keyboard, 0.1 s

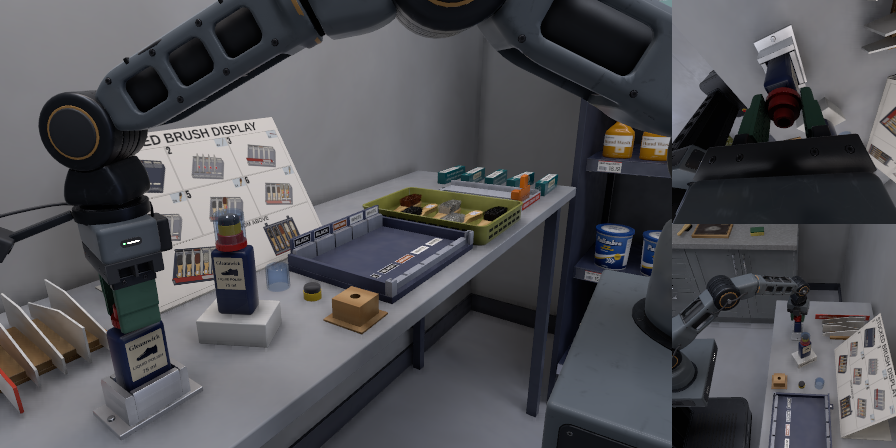R -227 226 444, 0 100 0, -63 0 78, 40. Base. Camera 346, -1 30 95, 100 4 0

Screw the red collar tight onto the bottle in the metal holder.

> e8 x8
